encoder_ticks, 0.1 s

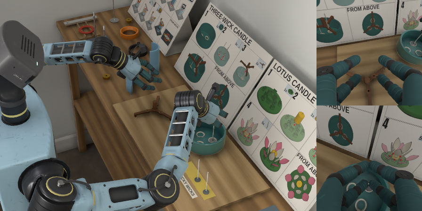R joints 66 1 -59 65 -147 64 -61, 670 71 121, 63 29 -71, 42 -91 0, 0, tips 19 -6 130, 19 7 130, -19 6 131, -19 -9 131. L joints 19 70 -15 125 -127 60 -60, 544 292 160, 75 -16 -64, -21 -98 0, 28, tips 19 22 131, 19 -22 131, -19 -22 131, -19 22 131. Torso joints 652. Base. Camera -13 -987 1188, 32 71 -63, 91 -41 0
2799,2061,1375,2783,380,2780,1359,0,19,-6,130,19,7,130,-19,6,131,-19,-9,131,2263,2844,1875,3466,607,2727,1367,28,19,22,131,19,-22,131,-19,-22,131,-19,22,131,652,0,0,2048

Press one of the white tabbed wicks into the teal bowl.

2799,2061,1375,2783,380,2780,1359,13,19,-16,131,19,16,131,-19,14,131,-19,-15,131,2264,2844,1875,3466,608,2728,1366,28,19,22,131,19,-22,131,-19,-22,131,-19,22,131,652,0,0,2048
